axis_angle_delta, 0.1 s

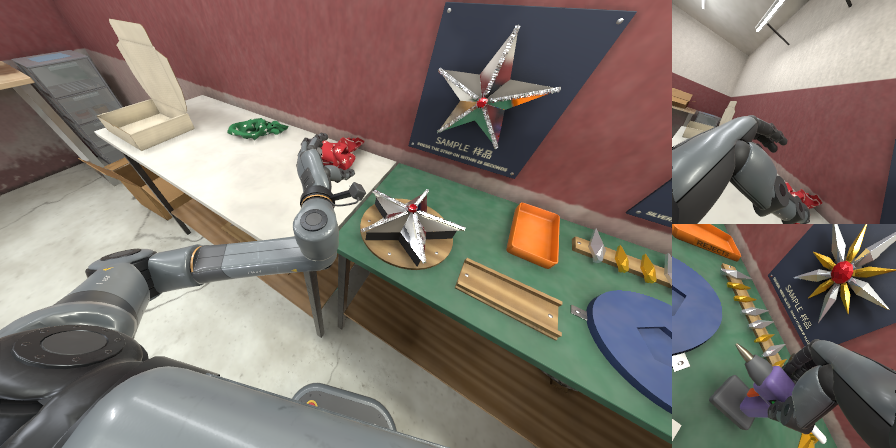R 343 -870 981, -3 -25 -97, 100 1 -3, 27, tips 18 23 124, 25 67 125, 6 66 124, -14 65 121. L 573 125 1056, 92 -27 -29, -38 -78 -49, 84, tips 17 4 124, 28 -97 125, 6 -97 124, -17 -96 121. Base. Camera 127 17 1340, 65 15 -75, 23 -97 0

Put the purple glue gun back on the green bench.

right position: -0.1 0.1 -0.3; rotation: 0.44 0.70 0.57 0.9; gripper: 1.2; thumb: 0.5 5.3 -2.9; index: -0.3 -3.3 -1.6; middle: 0.0 -1.6 -0.6; ring: 0.1 -1.0 -0.4
left position: 0.0 0.0 0.0; gripper: 8.4; thumb: 0.0 0.0 0.0; index: 0.0 0.0 0.0; middle: 0.0 0.0 0.0; ring: 0.0 0.0 0.0
base: 0.0 0.0 0.0
